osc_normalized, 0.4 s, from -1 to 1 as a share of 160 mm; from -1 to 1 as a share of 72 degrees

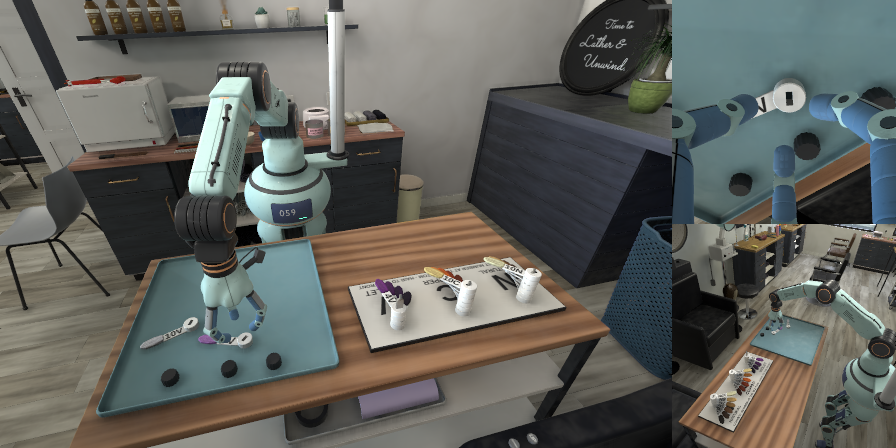R 626 -159 60, 0 0 -100, 96 28 0, 44, tips 0 -30 146, 26 15 146, -26 15 146. Base. Camera 1097 -42 567, -83 16 -53, 22 98 -3

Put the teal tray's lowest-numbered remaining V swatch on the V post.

[0.001, -0.001, -0.037, 0.000, 0.000, 0.000, 0.38, 0.000, 0.000, 0.000, 0.000, 0.000, 0.000, 0.000, 0.000, 0.000, 0.000, 0.000, 0.000]
